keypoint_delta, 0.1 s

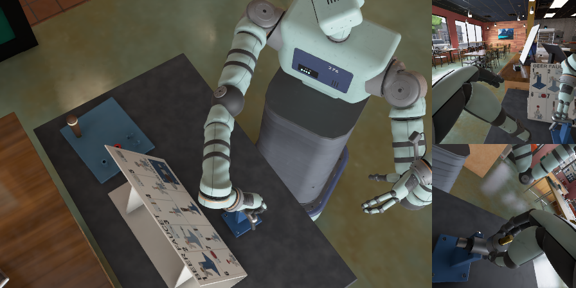R 114 1378 514, 1 100 0, 100 -1 7, 25, tips 13 20 104, 20 59 106, 5 57 105. L 393 1191 491, -77 62 11, 34 26 90, 81, tips 13 10 103, 18 -89 104, 3 -89 105. Base. Camera 1522, 1 89 46, 100 -2 0

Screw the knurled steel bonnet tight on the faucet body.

R502499501513500501481501499t501513497i499494498m500495498 L501500500 B500500500
